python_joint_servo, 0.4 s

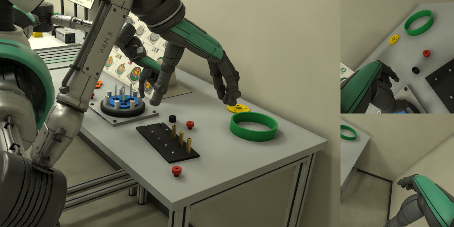R joints 20 81 45 116 91 -111 21, 342 -415 1213, 0 0 -100, 100 0 0, 96, tips 15 -12 123, 21 106 124, 4 106 125, -13 107 122, -28 104 102. L joints 92 74 -87 123 56 -70 63, 495 259 938, -2 -1 -100, -99 -13 2, 31, tips 15 -11 125, 16 -72 125, 6 -44 75, -10 -40 67, -22 -39 60. Torso joints 236. Base. Camera 88 -1000 1469, 32 85 -41, 94 -32 7
right.servo_j([0.352, 1.419, 0.779, 2.024, 1.597, -1.942, 0.369])
right.gripper.move(0.096)
right.move_thumb(0.015, -0.012, 0.123)
right.move_index(0.021, 0.106, 0.124)
right.move_middle(0.004, 0.106, 0.125)
right.move_ring(-0.013, 0.107, 0.122)
right.move_little(-0.028, 0.104, 0.102)
left.servo_j([1.601, 1.285, -1.512, 2.149, 0.984, -1.224, 1.096])
left.gripper.move(0.031)
left.move_thumb(0.015, -0.011, 0.125)
left.move_index(0.016, -0.072, 0.125)
left.move_middle(0.006, -0.044, 0.075)
left.move_ring(-0.010, -0.040, 0.067)
left.move_little(-0.022, -0.039, 0.060)
torso.move(0.236)
base.move(0.000, 0.000, 0.000)

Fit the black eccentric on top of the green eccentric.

right.servo_j([0.353, 1.418, 0.781, 2.025, 1.597, -1.944, 0.371])
left.servo_j([1.543, 0.914, -1.537, 1.888, 0.797, -1.459, 1.525])
left.gripper.move(0.022)
left.move_thumb(0.015, -0.017, 0.125)
left.move_index(0.015, -0.072, 0.125)
left.move_middle(0.006, -0.043, 0.075)
left.move_ring(-0.010, -0.040, 0.066)
left.move_little(-0.021, -0.039, 0.059)
